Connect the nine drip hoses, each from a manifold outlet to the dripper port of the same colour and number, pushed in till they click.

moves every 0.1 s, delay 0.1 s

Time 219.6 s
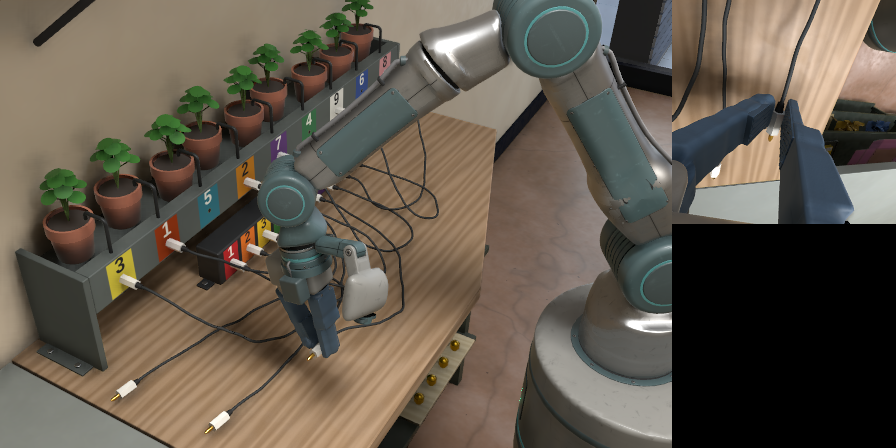C536 R499705462518597486577477440012e562587472

R512474558504516503500
R513476560505515503500
R514478561505515503500
R515480561505515502500
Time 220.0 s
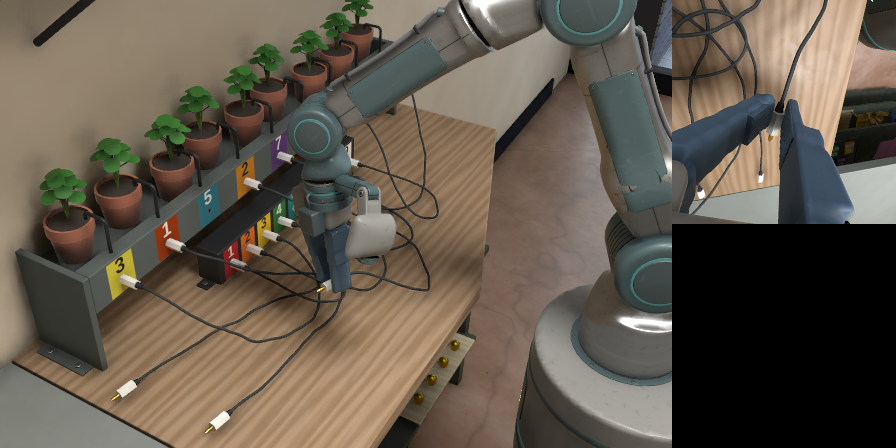C536 R504695485510599487563483424012e575581480

R515482562505515502500
R515483562505515502500
R515485563505515502500
R515486563505515501500
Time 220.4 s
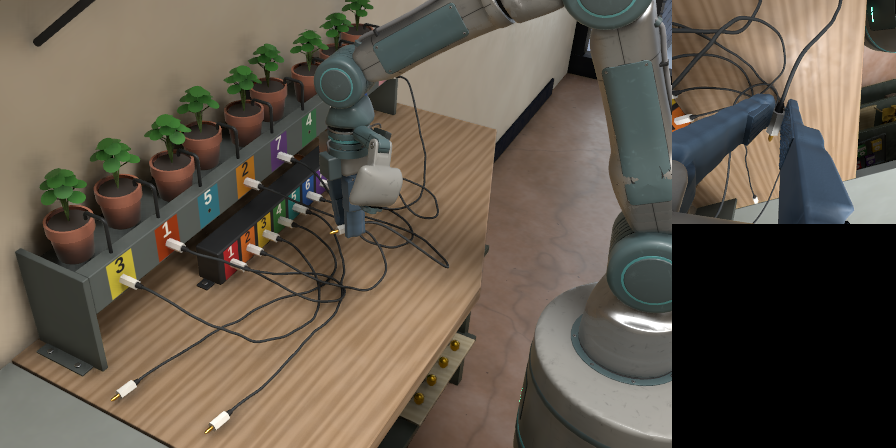C536 R509688510504599490545490411012e583578485

R515488563506515501500
R515489564506515501500
R515491564506515501500
R515493564505515500500
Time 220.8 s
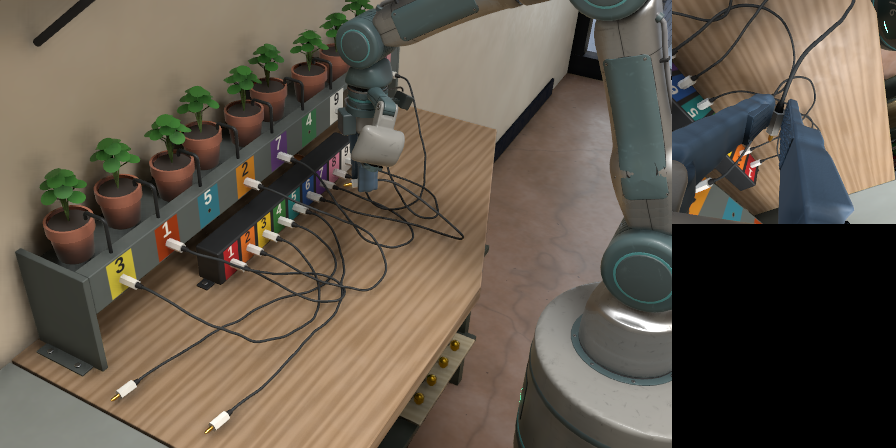C536 R515684535501600496526496403012e587578491

R515494564506515500500
R515495564506515500500
R515496564506515500500
R514498565506515500500
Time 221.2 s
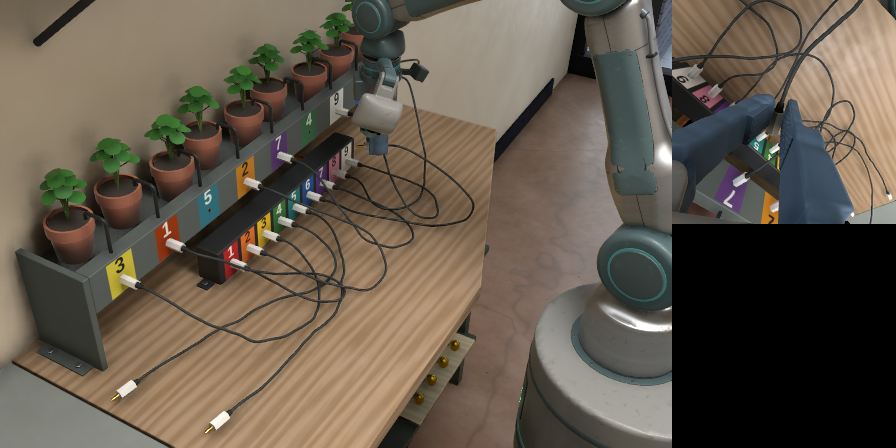C536 R521682561500600502505502400012e586580499

R513500565506516499500
R512502565506516499500
R512503565506516499500
R510505565506517498500
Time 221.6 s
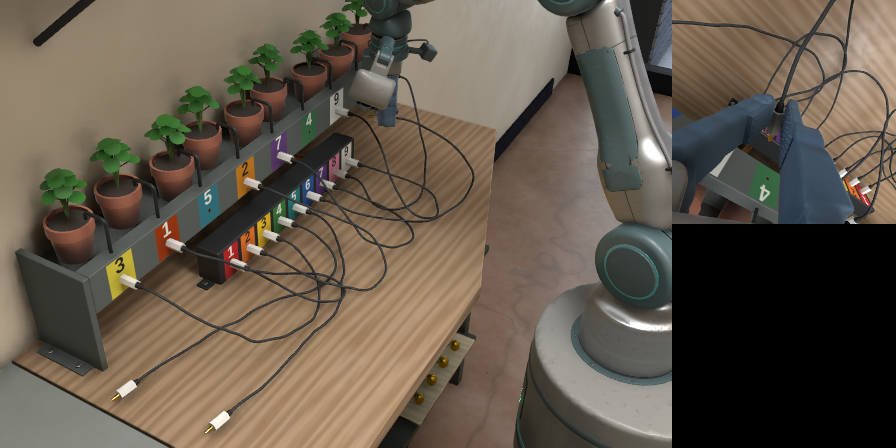C536 R526682587502600508483509402012e583585511

R508508564507518498500
R504512561507518497500
R500513556506517498500
R494513543505514498500
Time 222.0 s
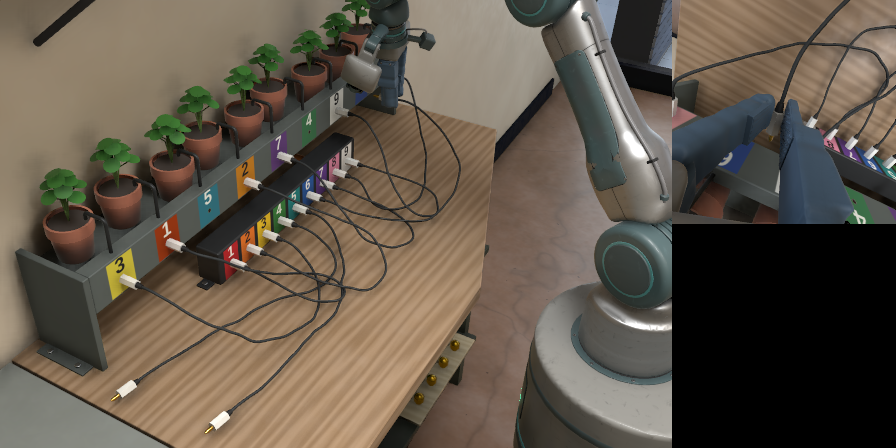C536 R529685612508599514459516410012e578595526

R490511529504509499500
R491507513503504499500
hold
R500499499
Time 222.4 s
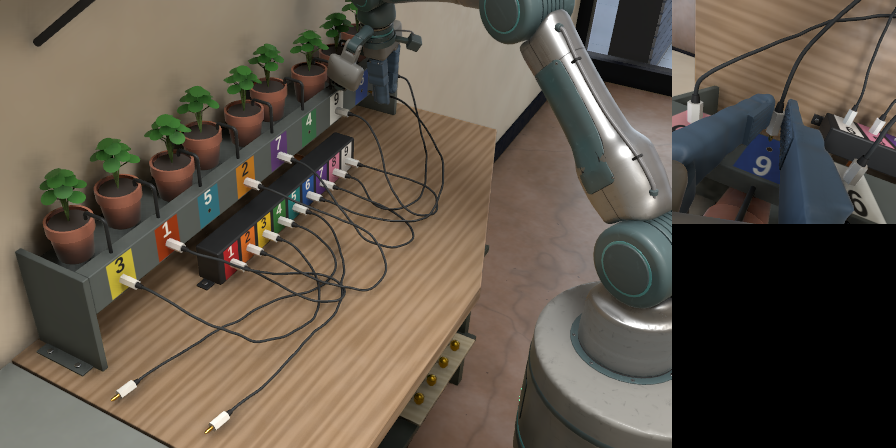C536 R526690623512598517450521416012e572606535

hold
hold
hold
hold
R499498497
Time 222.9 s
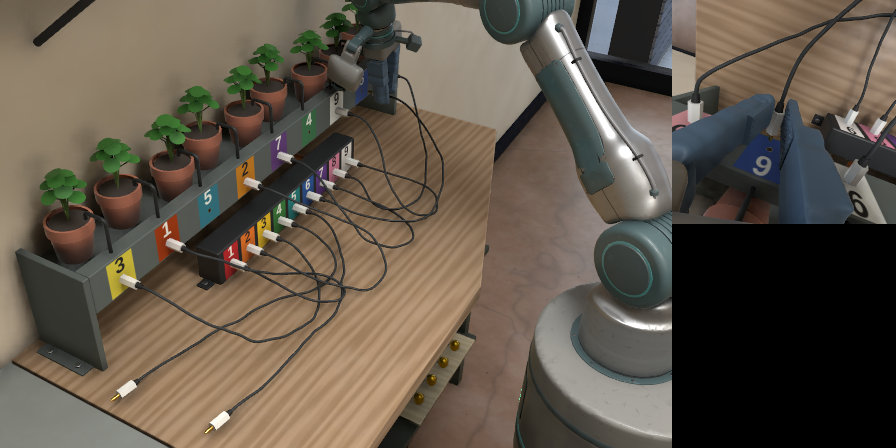C536 R526690623511598517450521416012e572606535

hold
hold
hold
R498499500
R495499501
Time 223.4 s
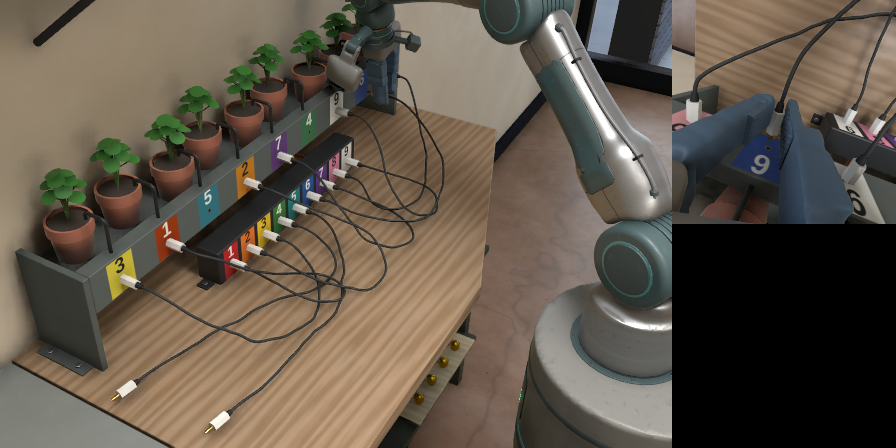C536 R526690623511598517450521416012e572606535

R493499502
R493498503
R493498503
R492498504
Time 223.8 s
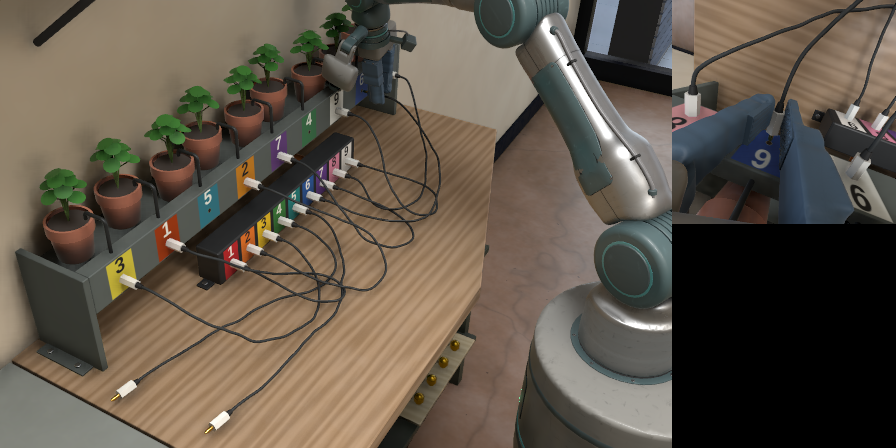C536 R523690624512598517450521416012e570608537

R491499504
R489498505501499501500
R488498506502499502500
R487498507
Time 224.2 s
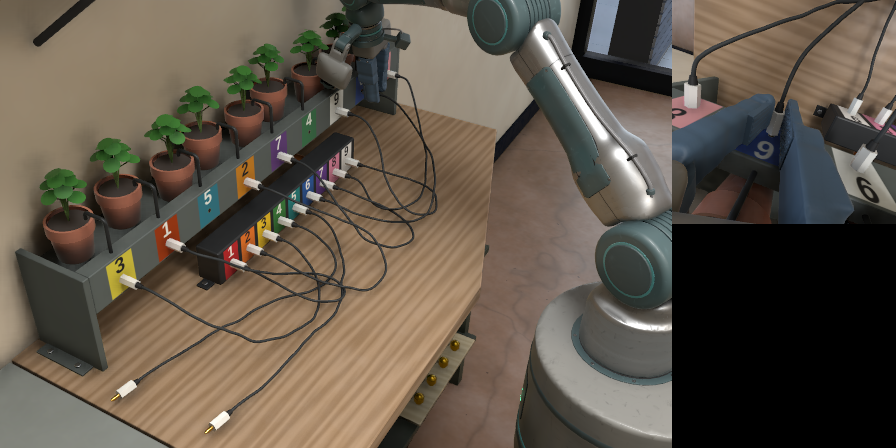C536 R521690625512598516450520416012e568612539

hold
R491498505
hold
R491498505502499502500
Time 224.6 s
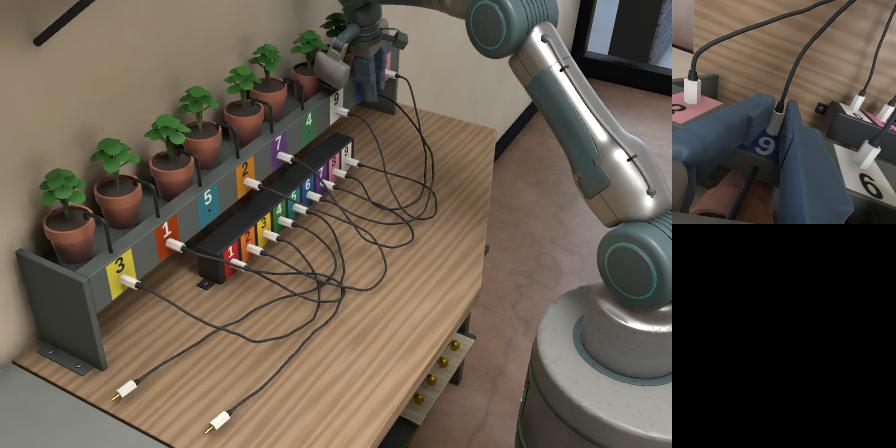C536 R520690626512598517450520416012e567613540

hold
R493498504
R498498501501499501500
R500498499501499500510
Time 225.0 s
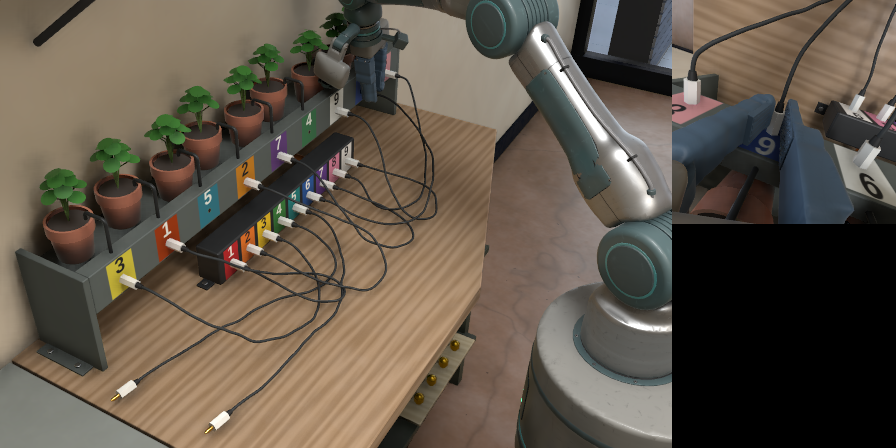C536 R520690626511598517449520416012e567613539

R500498499501499500508
hold
hold
R499498499500500500500
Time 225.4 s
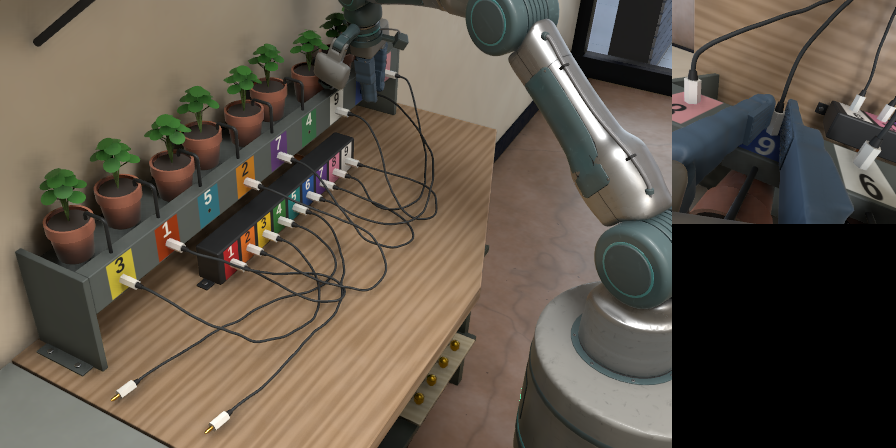C536 R520690626512598517450521416012e568612539

hold
hold
hold
hold
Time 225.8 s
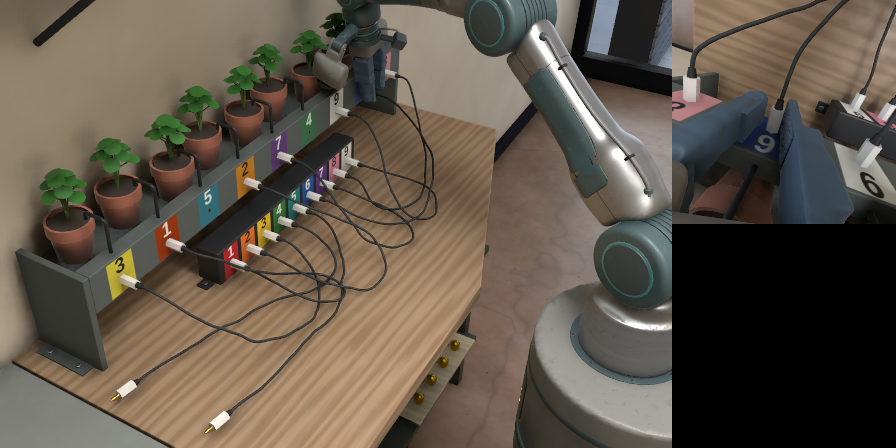C536 R519690626512598517450521416020e567612539

hold
hold
R502491495
R504485490500499500500
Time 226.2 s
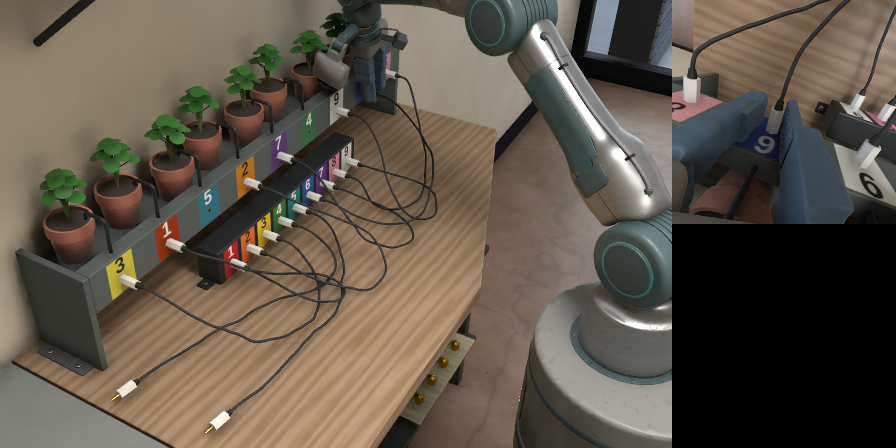C536 R520690626512598517450521416020e568612539

R506481479499496501500
R507485469498493501500
R507488455497490502500
R507491443496488502504
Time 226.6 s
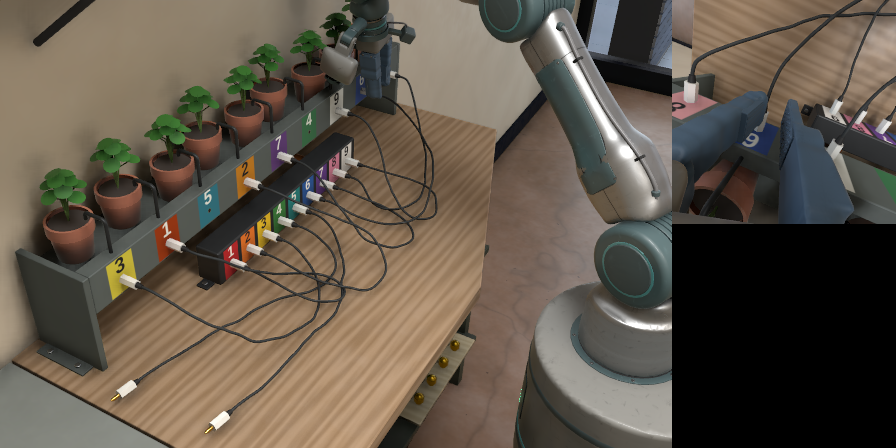C536 R522684617509598517455519413020e571604533

R505493436495487502500
R503495434495487501500
R501498434495487501500
R499499434495488501500
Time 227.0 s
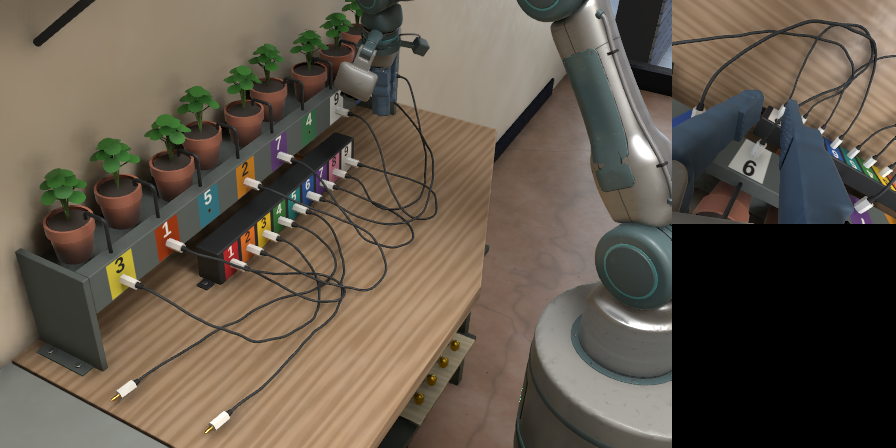C536 R524682592504599512472513405024e579590517

R496501434495488501500
R494502434495488501500
R492502434495488501500
R492502435495488500500
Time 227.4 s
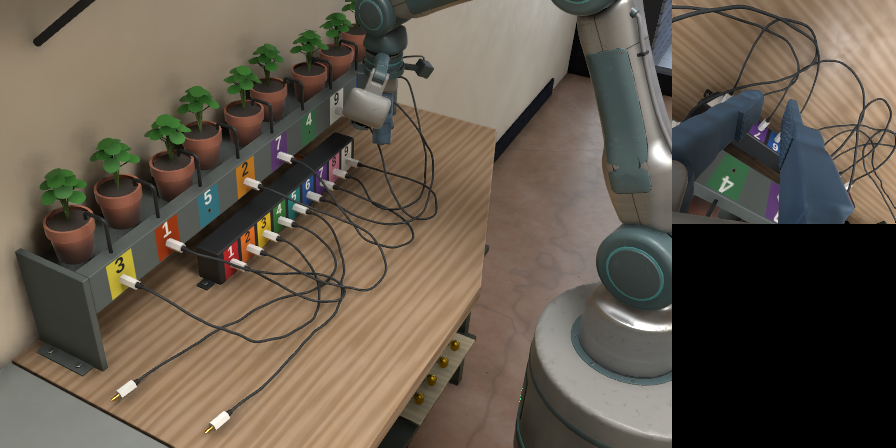C536 R522683566501600507488507401024e584582503

R489504436495488500500
R487505436495488500500
R486505436495488500500
R484505436495489500500
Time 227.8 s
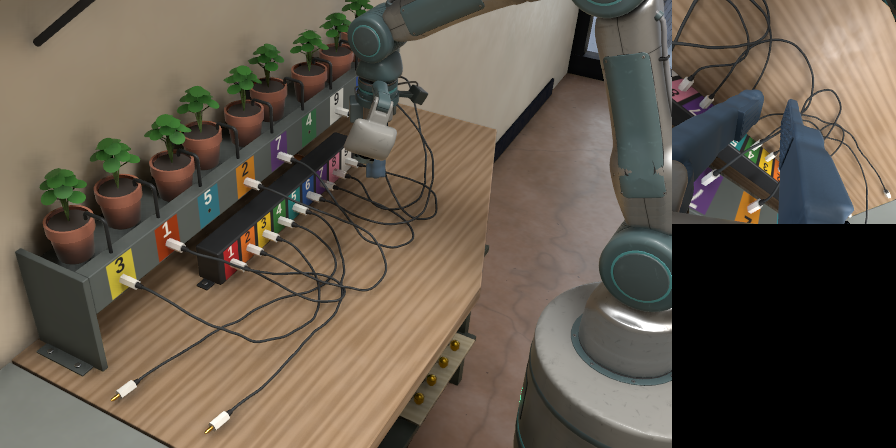C536 R519685544501600503503503400024e588578493

R482507437494488500500
R480507438494488500500
R479508439495488499500
R477508440495488499500
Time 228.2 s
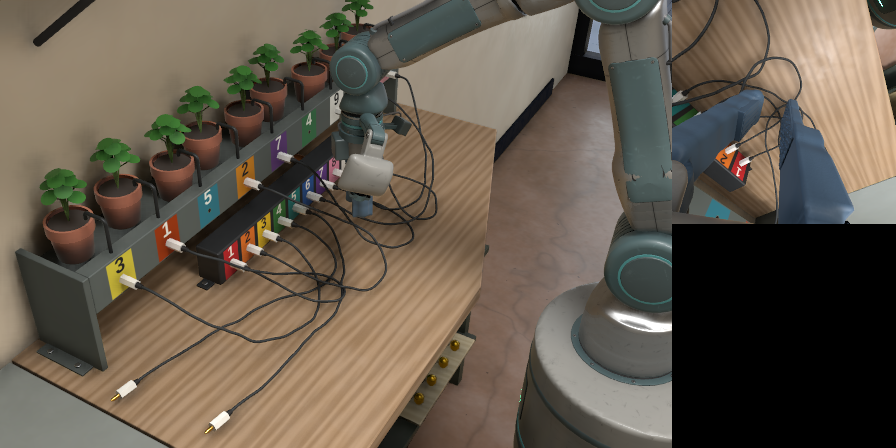C536 R511688516502600496521496402024e587578487

R475509441495488499500
R473510442495488499500
R472511442495488499500
R470511443494487499500
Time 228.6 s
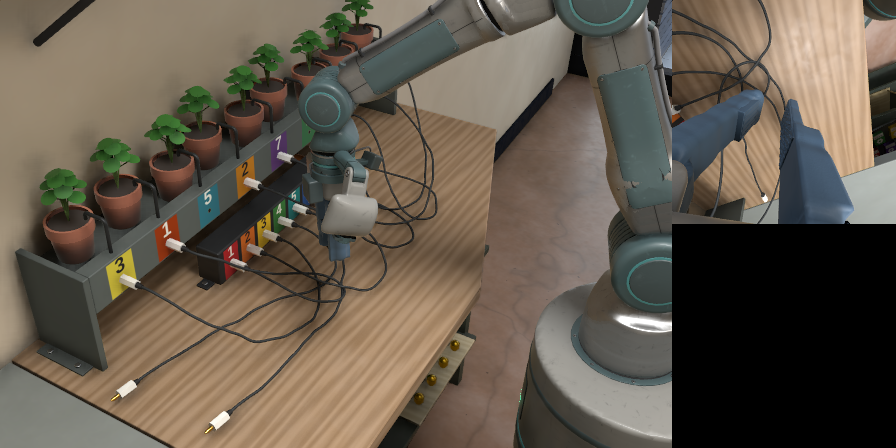C536 R503692495504600492535491407024e579579482

R468511444494487499500
R466512446495487498500
R465514447495487498500
R464515449495487498500
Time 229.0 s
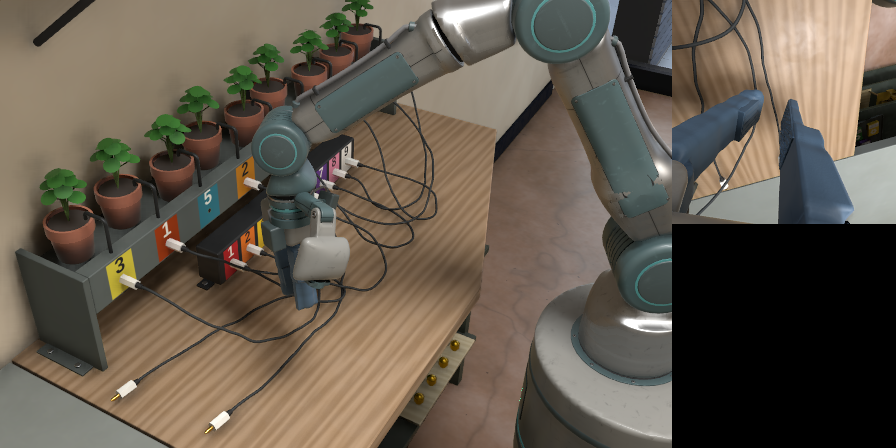C536 R489697470510599487553483417024e566585477

R463516451495487498500
R461517453495486498500
R461518456495485497500
R464519461496485497500
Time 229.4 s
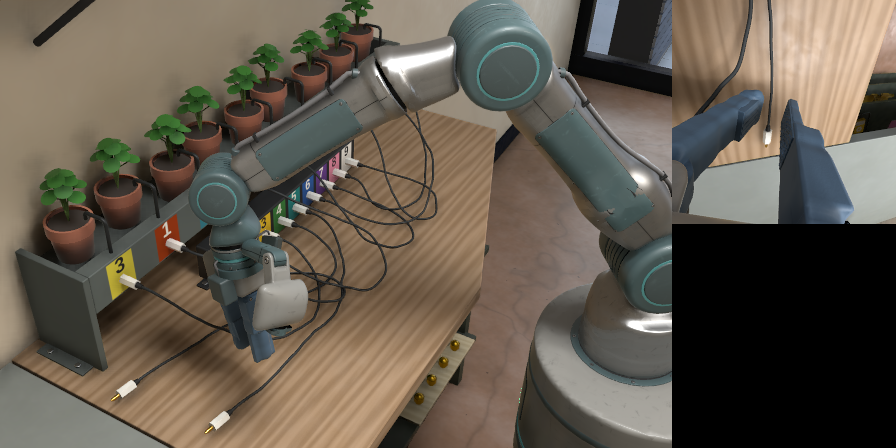C536 R476703453516597484565477428024e549597469

R473519471496488497500
R483516481497491498500
R492509491498495500500
hold
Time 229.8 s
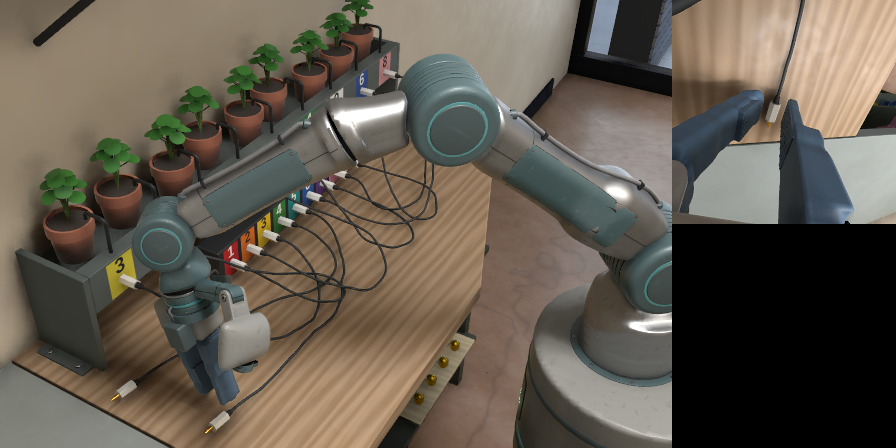C536 R464711440524596483576471442024e536611463

hold
hold
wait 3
R502499502
hold
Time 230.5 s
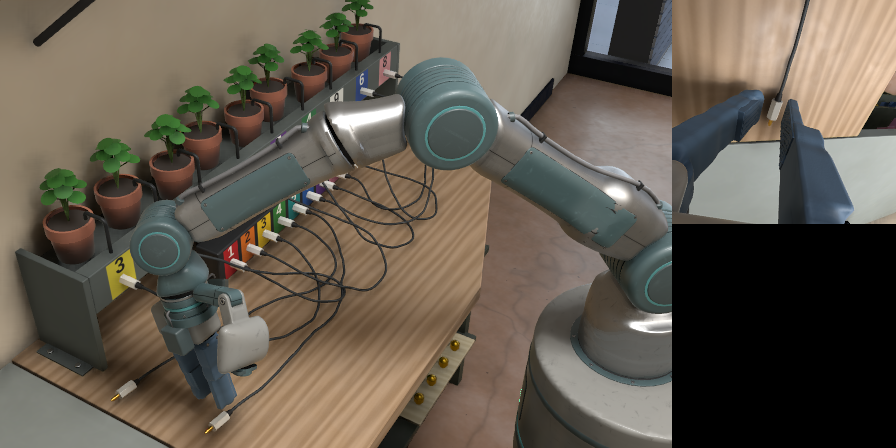C536 R463712439523596483577471443024e535613463

hold
hold
R502506497500502500494
R503513494500504500500
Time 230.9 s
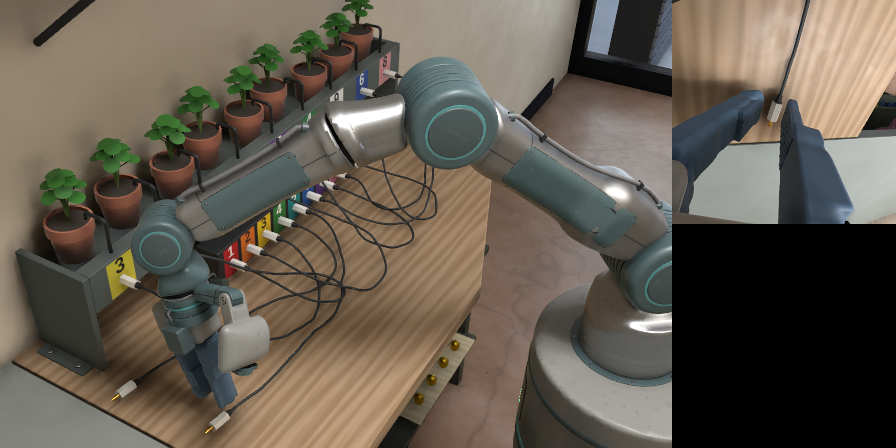C536 R463712440523596483577471443024e535612463

R504517493
R504513496
R505510498
R504507499
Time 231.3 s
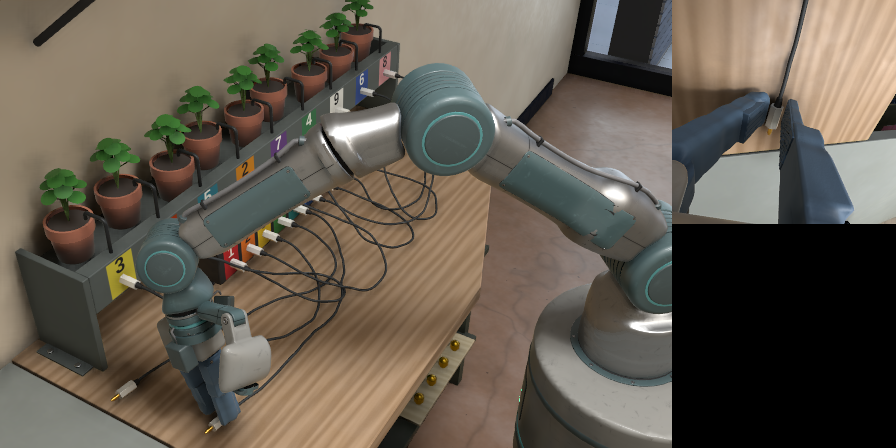C536 R464718438523596482574471440018e534614462

R503504499
R502503499
hold
hold
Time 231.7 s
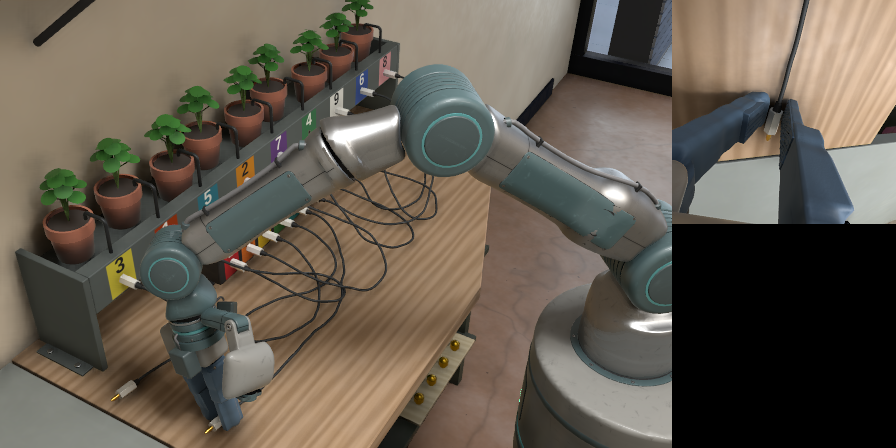C536 R465720437522596482575471440018e534614462

R502501500500500499482
hold
hold
hold
hold
